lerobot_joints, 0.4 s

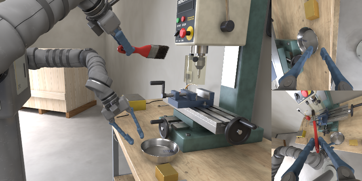R joints 83 78 -43 122 -100 83 -162, 485 -273 417, 62 53 -58, 30 -84 -44, 13. L joints 93 -13 -103 81 -144 86 -27, 529 -234 82, 52 -14 -84, -81 22 -54, 30. Camera 320 -916 418, 28 94 -21, 96 -29 1
{"right_j1.pos": 82.6, "right_j2.pos": 77.9, "right_j3.pos": -42.5, "right_j4.pos": 122.5, "right_j5.pos": -100.2, "right_j6.pos": 83.4, "right_j7.pos": -161.8, "right_grip.pos": 10, "left_j1.pos": 92.7, "left_j2.pos": -13.3, "left_j3.pos": -103.2, "left_j4.pos": 81.3, "left_j5.pos": -144.2, "left_j6.pos": 86.3, "left_j7.pos": -27.2, "left_grip.pos": 24}

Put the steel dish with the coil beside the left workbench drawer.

{"right_j1.pos": 82.6, "right_j2.pos": 78.0, "right_j3.pos": -42.5, "right_j4.pos": 122.5, "right_j5.pos": -100.1, "right_j6.pos": 83.3, "right_j7.pos": -161.8, "right_grip.pos": 0, "left_j1.pos": 86.2, "left_j2.pos": -15.0, "left_j3.pos": -105.1, "left_j4.pos": 73.7, "left_j5.pos": -147.0, "left_j6.pos": 81.8, "left_j7.pos": -28.6, "left_grip.pos": 24}
